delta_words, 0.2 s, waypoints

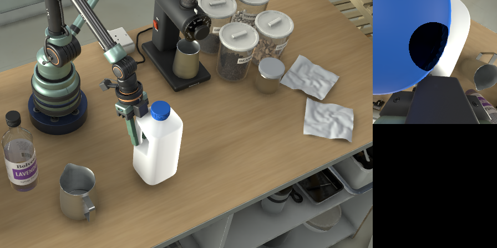R 2 1316 1025, 20 97 -16, -64 0 -77, 21. Camera 1480, 8 77 63, 100 -10 0

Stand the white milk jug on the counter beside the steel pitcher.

R left 28 down 34 near 6 cw 4 close 21
